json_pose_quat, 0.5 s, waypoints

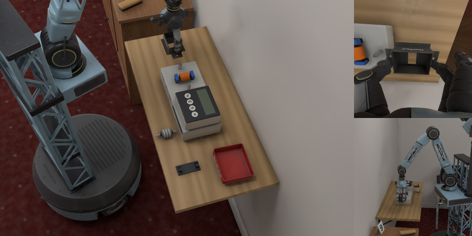R 540 -88 956, 1 0 -100, 35 94 0, 91, tips 0 -61 176, 30 107 170, 0 53 178, -30 106 171. Camera -233 -1074 2230, 35 42 -84, 80 -60 3
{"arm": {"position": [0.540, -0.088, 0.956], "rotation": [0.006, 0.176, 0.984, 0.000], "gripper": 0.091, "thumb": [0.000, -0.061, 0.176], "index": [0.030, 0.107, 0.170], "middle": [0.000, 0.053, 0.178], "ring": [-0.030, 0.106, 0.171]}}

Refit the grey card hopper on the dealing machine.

{"arm": {"position": [0.502, -0.191, 0.997], "rotation": [0.003, 0.177, 0.984, 0.000], "gripper": 0.076, "thumb": [0.000, -0.039, 0.174], "index": [0.030, 0.099, 0.175], "middle": [0.000, 0.020, 0.172], "ring": [-0.030, 0.099, 0.175]}}
